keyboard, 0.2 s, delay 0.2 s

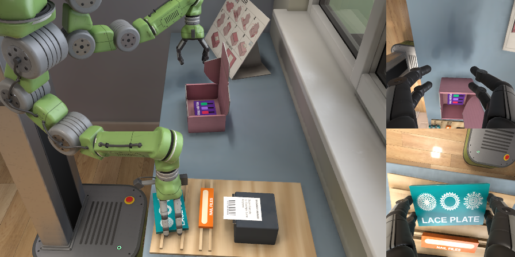R -71 858 673, 0 100 0, -15 0 99, 126, tips 18 -77 144, 18 75 145, -18 76 145, -18 -77 145. L -4 759 1371, 1 98 -21, 100 0 7, 75, tips 18 46 147, 18 -46 146, -18 -46 146, -18 46 147. Base. Camera 1623, 0 64 77, 100 0 0

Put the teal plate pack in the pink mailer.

R> d3 r18 w6 x5 L> x1
